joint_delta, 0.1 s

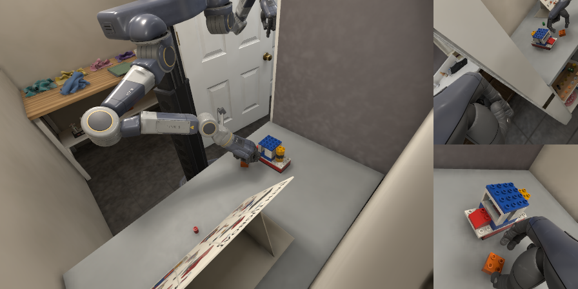R joints 81 71 -123 115 44 -34 38, 391 -197 48, -6 18 -98, 95 32 0, 45, tips 15 17 124, 23 77 126, 6 77 126, -10 40 66, -22 39 59. L joints 99 77 -43 123 116 -100 -10, 282 301 349, 1 0 -100, -77 64 0, 0, tips 21 -44 80, 17 -48 125, 6 -43 75, -10 -41 66, -23 -38 59. Torso joints 655. Base. Camera 649 -700 651, -45 58 -67, 85 51 -13

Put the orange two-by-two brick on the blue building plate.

R505486489493485504498501t500500500i500500500m500500500r500500499l500500500 Lt501499500i500500500m500500500r500500500l500500500 B500500500
